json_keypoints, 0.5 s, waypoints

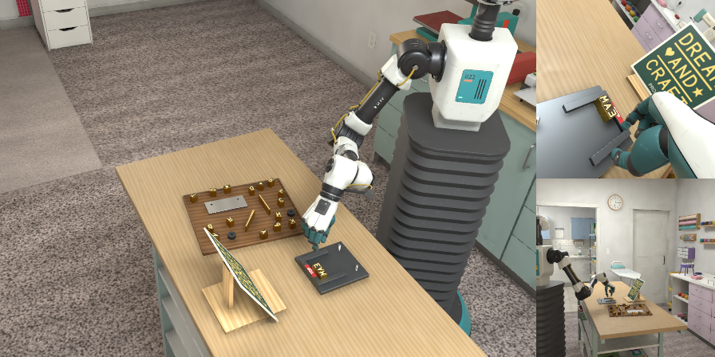R 447 -411 75, 1 -1 -100, 90 -44 2, 17, tips 15 24 124, 15 69 126, 6 43 73, -10 39 64, -21 39 57. Base. Camera 1625 -472 1204, -79 -7 -61, -12 99 4
{"arm": {"points": [445.5, -410.0, 195.2, 430.5, -403.3, 75.0, 463.4, -419.5, 75.6], "thumb": [14.5, 24.4, 124.4], "index": [15.3, 69.5, 125.7], "middle": [6.4, 42.8, 73.3], "ring": [-9.8, 39.3, 64.4], "little": [-21.3, 39.1, 57.3]}, "base": [0.0, 0.0, 0.000]}

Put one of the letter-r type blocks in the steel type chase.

{"arm": {"points": [419.5, -409.6, 191.4, 402.1, -405.6, 71.2, 438.6, -413.4, 71.5], "thumb": [14.6, 24.2, 124.4], "index": [15.3, 69.8, 125.6], "middle": [5.9, 43.6, 73.2], "ring": [-9.8, 39.8, 65.2], "little": [-21.3, 39.1, 59.3]}, "base": [0.0, 0.1, 0.000]}
